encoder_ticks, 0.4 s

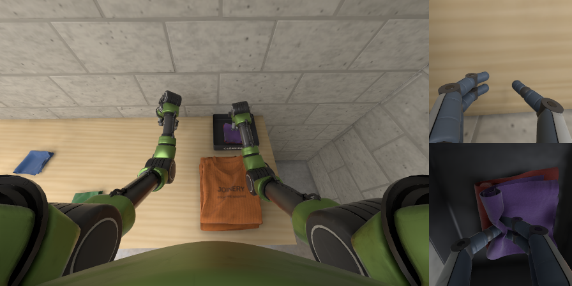R joints -10 26 81 -7 -68 -169, 679 -125 41, -1 0 -100, -100 1 1, 0, tips 0 -5 141, 12 7 144, -12 7 144. L joints -1 32 76 -40 -98 -108, 662 278 65, 0 0 -100, 17 99 0, 39, tips 0 29 146, 12 -28 147, -12 -27 147. Torso joints 580. Base. Head 0 58. Camera 104 0 771, 53 0 -85, 0 -100 0
1930,2343,2973,1963,1270,126,0,0,-5,141,12,7,144,-12,7,144,2033,2410,2910,1593,930,824,39,0,29,146,12,-28,147,-12,-27,147,580,0,0,2048,2048,2707

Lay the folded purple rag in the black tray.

1931,2342,2968,1966,1285,124,0,0,7,134,12,-5,138,-12,-4,139,2033,2410,2910,1593,930,824,39,0,28,146,12,-27,147,-12,-27,146,580,0,0,2048,2048,2707
